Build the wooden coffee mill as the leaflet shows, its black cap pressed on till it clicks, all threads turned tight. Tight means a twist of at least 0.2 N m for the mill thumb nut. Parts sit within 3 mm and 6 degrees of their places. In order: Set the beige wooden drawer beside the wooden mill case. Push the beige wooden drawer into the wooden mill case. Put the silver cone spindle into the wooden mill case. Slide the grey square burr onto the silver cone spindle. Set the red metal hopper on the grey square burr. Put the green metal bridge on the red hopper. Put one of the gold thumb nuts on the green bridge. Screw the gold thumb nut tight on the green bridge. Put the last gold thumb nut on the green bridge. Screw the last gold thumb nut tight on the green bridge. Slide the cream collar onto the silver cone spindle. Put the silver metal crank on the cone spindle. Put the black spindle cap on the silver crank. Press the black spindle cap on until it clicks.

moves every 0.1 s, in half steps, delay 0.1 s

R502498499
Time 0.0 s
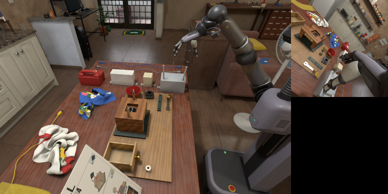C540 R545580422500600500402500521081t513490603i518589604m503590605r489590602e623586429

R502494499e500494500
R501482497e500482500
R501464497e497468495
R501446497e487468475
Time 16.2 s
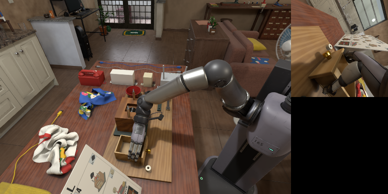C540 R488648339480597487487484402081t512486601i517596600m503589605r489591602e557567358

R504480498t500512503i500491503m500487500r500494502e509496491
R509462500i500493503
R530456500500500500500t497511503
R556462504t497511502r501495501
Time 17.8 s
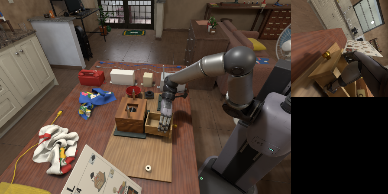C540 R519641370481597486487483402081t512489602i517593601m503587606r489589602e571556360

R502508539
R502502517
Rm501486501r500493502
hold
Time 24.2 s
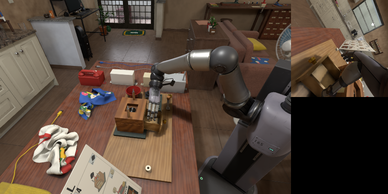C540 R507631379485598485492483402081t513481599i518598599m503598600r490599597e564559368

hold
R502498499
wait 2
Rt500501500i500499501r500499500
Rt500503502i501496502m501498501r500481503
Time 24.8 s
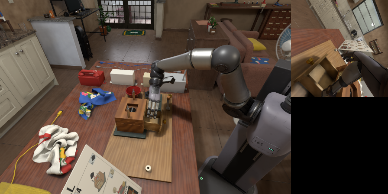C540 R507629379485598485492483402081t513481599i518598599m503598600r490599597e564559368

Rt500506504i502493504m501495503r500449492
Rt500508504i502492504m502493504r502440468
Rm501494504r502460459
Rm501496502r502485470
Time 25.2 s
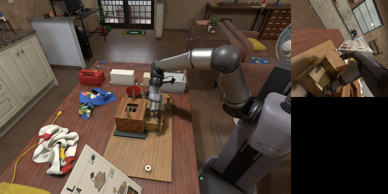C540 R507629379485598485492483402081t513487602i520591603m505593604r490540579e564559368

hold
Rr500499495
Rr500500496
hold
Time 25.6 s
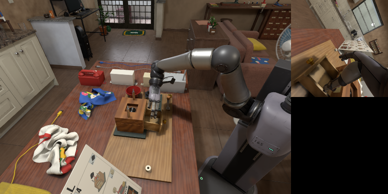C540 R507629379485598485492483402081t513490603i520589604m506590605r491533558e564559368

hold
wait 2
R512502501503496501500t500513501i500489501m500492500
R523506501505494502500t500517501i500484501m500487500
R530508502506492503500t500515501i500486500m500488500
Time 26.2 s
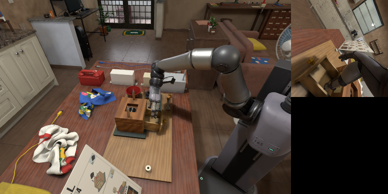C540 R508630379485598485493484402075t513496604i520582605m505585605r491534556e565559368

R532508501507492505500t500513500i500488500m500488500
R532508501509490504500t500514500i500487500m500488500
R533508503508490503500i500488500m500488500
R531508504508490503500t500504500i500495500m500488500
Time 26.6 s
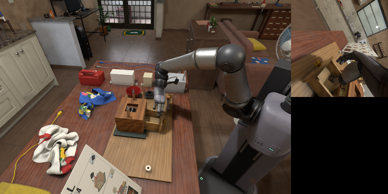C540 R513631379483598489499488401041t513514604i520565605m505569605r491534556e567557366

R531508504508492503500t500503500i500497500m500495500e510496486
R530508502508492503500t500499500i499500500e511496483
R532508501508492503500t500505499i499496499m500499499r500500499e512496485
R532508501506490503500t500502500i500499500m500498500r500501500e514496488
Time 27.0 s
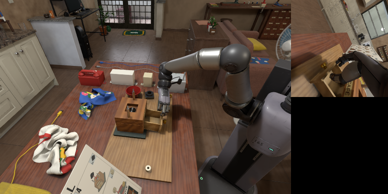C540 R518633380482598492504493400032t513517604i520561605m505562605r491534556e570556364

R533508503507490505500t500506499i500497500m500497500r500500499
R530510502507490505500t500499501i501501501m500499501r500500501
R529512503508492503500
R523516501505494502500i500501500
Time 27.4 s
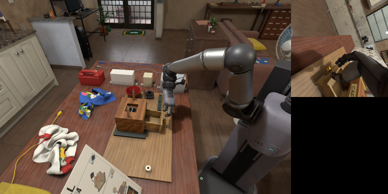C540 R523635381480598496510498401027t513520604i520559605m505560605r491534555e572555362

R516522501
R511528499503498501500
R504532500
R502534499
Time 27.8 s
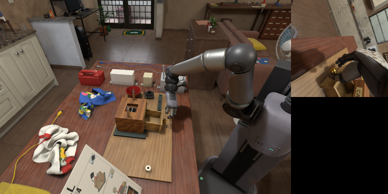C540 R526639381479598497512500401029t513519605i520559605m505560606r491534556e573555362

R499534498e478510505
R495528498
R487522500
R468512503
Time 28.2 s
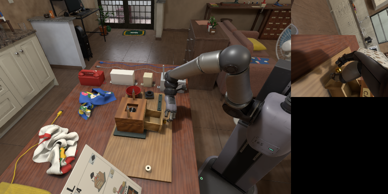C540 R525645381479598498513500401029t513519605i520559605m505560606r491534556e569557363

R452502507
R438496507
R437494508e464520512
R442494505m499499499
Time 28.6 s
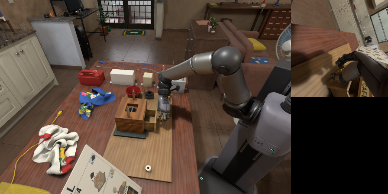C540 R517645383480598498513500401029t513519605i520559605m506560606r491534556e565559366

R448494504
R459494503
R471496504
R483496502
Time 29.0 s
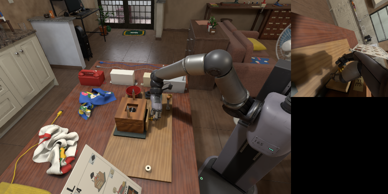C540 R508645384480598498513500401029t513518605i520559605m505560605r491534556e559562367

hold
hold
Rm501500500
hold
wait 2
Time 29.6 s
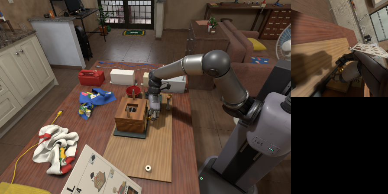C540 R506645384479598498513500401029t513518605i520559605m506559605r491534556e558563368

R502492499
R502480499e497484499
R502462499e497466499
R502446499e499452498
R502438499e502446499
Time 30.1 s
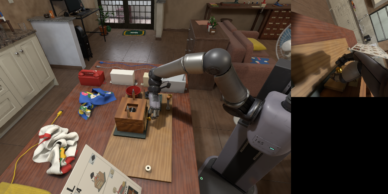C540 R506641384479598498513500401029t513518605i520559605m506559605r491534556e558560368

R502438499e503446501
R502444499e501448502
R502448499e498450501
R502448499e498450501
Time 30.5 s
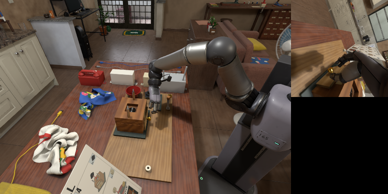C540 R506632384479598498513500401029t513518605i520559605m506559605r491534556e559551368

R502448499e498450501
R502452499e496452502
R502464499e492456502
R502480499
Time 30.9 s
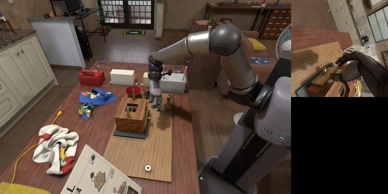C540 R506622384479598498513500401029t513518605i520559605m506559605r491534556e559542368

hold
hold
hold
hold
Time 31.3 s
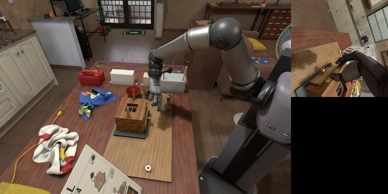C540 R506620384479598498513500401029t513518605i520559605m506559605r491534556e558538368

R496496513501506497500
R489498531500514496500
R482498552500522491500
R477498568501530488500
R471498578500534487500e467528540
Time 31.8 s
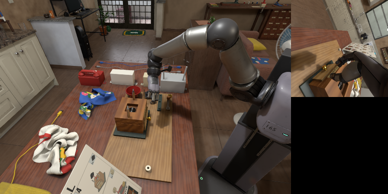C540 R505620387481598499508500400029t513518605i520559605m506559605r491534556e556540371

R469498584499536485500e465534545
R470498585499538485500e465536550
R470498585497538486500e470536554
R471498583497536486500
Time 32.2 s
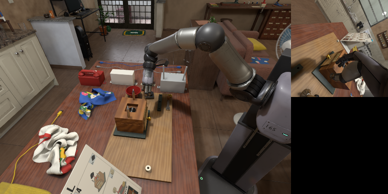C540 R500620401490599501487500401029t513518605i520559605m506559605r491534556e550545378

R474500575496532488500
R481510555498524492500
R490518532500514496500
R498516513
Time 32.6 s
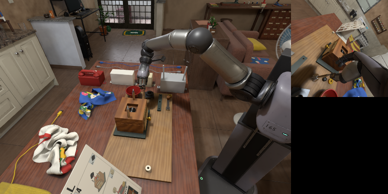C540 R495620417499600500465499406029t513518605i520559605m506559605r491534556e546551388

R499508503500502500500
hold
hold
hold
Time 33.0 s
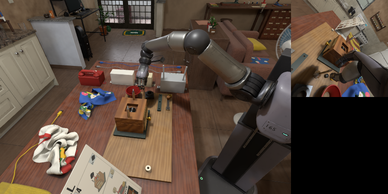C540 R494623419500600500463500407029t513518605i520559605m506559605r491534556e545553390

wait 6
R504516498502502499500
R505534497
R504550498
R501556497e486526507
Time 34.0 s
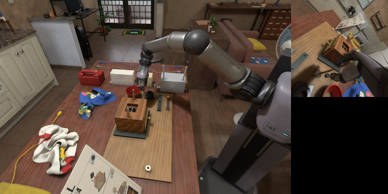C540 R495625418500600500462500407029t513518605i520559605m506559605r491534556e545553390

R502554499e486526507
R501548497e488524506
R504532498
hold
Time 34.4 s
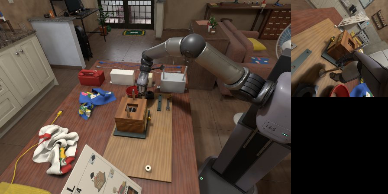C540 R494634418500600500462500408029t513518605i520559605m506559605r491534556e543557391

hold
hold
Rt500506499i500496500m500497500
Rt500507499i500495500m500496500
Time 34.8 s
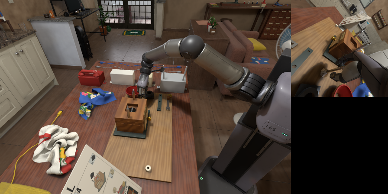C540 R495637418500600500462500408028t513519605i520559605m506559605r491534556e542558391

Ri500495500m500496501
Rt500504500i500495500m500496500
Rt500503500i500495500m500495500
Rt500503500i500495500m500495500
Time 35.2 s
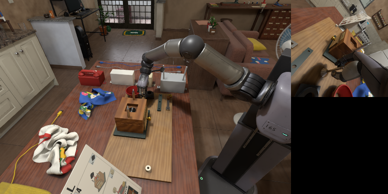C540 R495637418500600500462500408017t513525604i520554605m506555605r491534556e542558391

Rt500504500i500495500m500495500
Ri500495500m500495500
Rt500504500i500495500m500495500
Rt500504500i500494500m500495500
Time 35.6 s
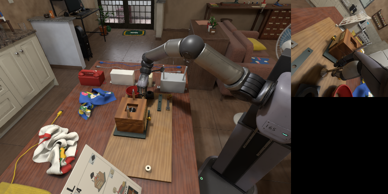C540 R495637418500600500462500408006t513529604i520547606m506548605r491534556e542558391

Rt500501500m500495500
Rt500503499i499498499m499498499r500500499
R501494497t500506498i499498498m499498498r500500497
R501476497i499500499
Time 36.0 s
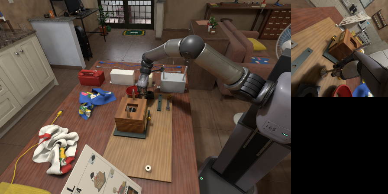C540 R495637418500600500462500408001t513530605i519542605m505545606r491534555e542558391

R500450496t500508498i500499500m500496499
R498418488500498500500i501501500r500500498
R494396480m500495498r500500498e518464475
R492382472500496500500i500499499r500500498e521462471
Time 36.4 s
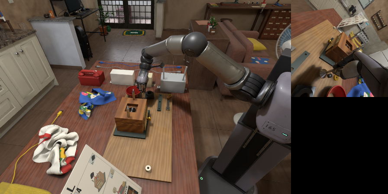C540 R494628417500600500462500407000t513532604i520542605m505546606r491534552e544555390

R491376471500496500500i499498499m499494497r500501498e522464473
R491374469500496500500t500507498i499497499e523468479
R491374469500496500500r500501498e521472484
R489378465500494500500m500494497e519478488
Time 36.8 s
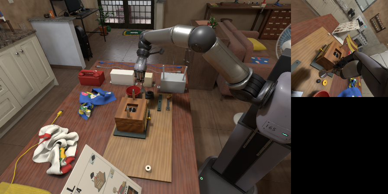C540 R492606412500600500464500407000t513532604i520542605m505545606r491535550e548548385

R488388459500494500500t499507498r500501498e515482490
R480414440500492500500e507490483
R472444420500490500500e500498473
R463472400500486500500e491506462
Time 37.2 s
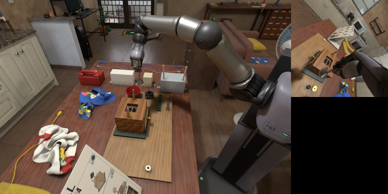C540 R489588404500600501468501405000t513533605i520541605m505545606r491536548e551544382

R459492391501484502500i500499500e487512457
R464518401499486503500e483516459
R474544424498490501500
R485574454
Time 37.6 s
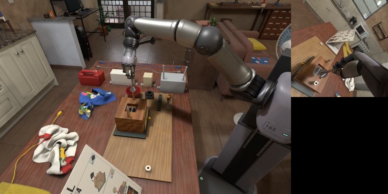C540 R482588387500600501477501403000t513533605i520541605m505545606r491536548e549546375

R494592480
R499588494
R504570498e486518490
R504540500t498507498
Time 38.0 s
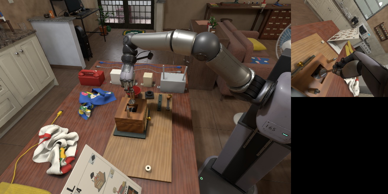C540 R480602383500600500478500402000t513533605i520541605m505545606r491536548e547549371

R504516500
hold
hold
hold
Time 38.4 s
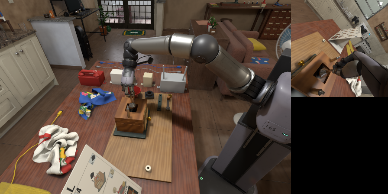C540 R481607383500600500478500402000t513532605i520541605m505545606r491536548e546551370

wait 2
R501502497
R501508497499500503500
R501514497497500504500
R501514497496500505500
R503514496t497507497i499500500
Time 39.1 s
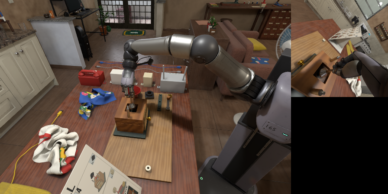C540 R480608383499600500478500402000t513532605i520541605m505545606r491536548e545551370

R502514499
R502514499498500501500
R502514499
hold
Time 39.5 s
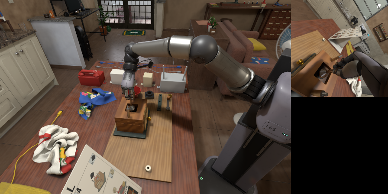C540 R480611382498600498478498402000t512532604i519542605m505546606r491536548e545551370

hold
R502506499
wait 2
R502500499
R502494499
